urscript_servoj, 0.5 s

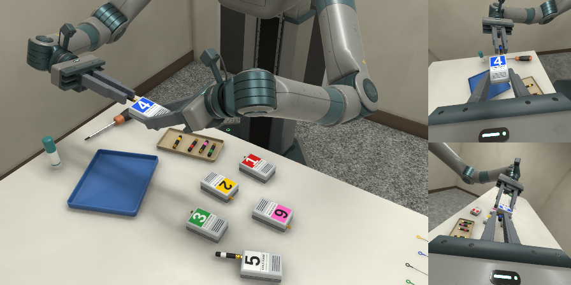R joints 57 10 -39 63 -66 74 95, 698 105 201, -17 97 -16, 95 21 24, 18. L joints 49 39 -25 85 101 -83 128, 694 210 192, 15 -84 -51, -98 -17 0, 49. Torso joints 675. Camera 1135 745 702, -58 -49 -65, -65 76 0
servoj([0.9894, 0.1718, -0.6848, 1.0913, -1.1470, 1.2917, 1.6557]) # right
rq_move(218) # right
servoj([0.8634, 0.6748, -0.4367, 1.4776, 1.7608, -1.4556, 2.2303]) # left
rq_move(157) # left
set_torso([0.675])

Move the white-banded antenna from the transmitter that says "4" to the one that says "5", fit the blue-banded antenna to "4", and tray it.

servoj([0.9623, 0.1369, -0.5974, 1.0910, -1.2274, 1.3410, 0.6391]) # right
servoj([0.8632, 0.6746, -0.4361, 1.4774, 1.7617, -1.4554, 2.2299]) # left
rq_move(176) # left
